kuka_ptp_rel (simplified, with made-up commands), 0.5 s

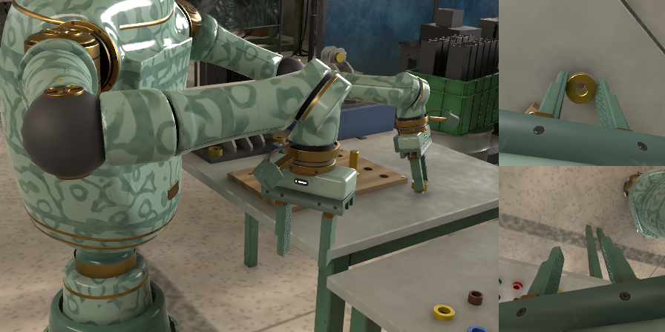R joints 97 66 -86 110 128 -113 6, 454 -336 983, -1 1 -100, -96 27 1, 48. L joints 65 35 -52 65 86 -94 35, 639 310 851, 25 -7 -97, -24 -97 1, 35. Torso joints 304. Base. Camera 538 -1071 1376, -20 92 -35, 97 22 2

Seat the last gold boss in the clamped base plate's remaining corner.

R: PTP_REL {A1 -0.02, A2 -0.02, A3 0.00, A4 -0.06, A5 -0.01, A6 0.01, A7 -0.04}
L: PTP_REL {A1 -6.00, A2 16.54, A3 1.18, A4 22.90, A5 4.16, A6 -4.83, A7 27.02}
L: GRIP(0.0)
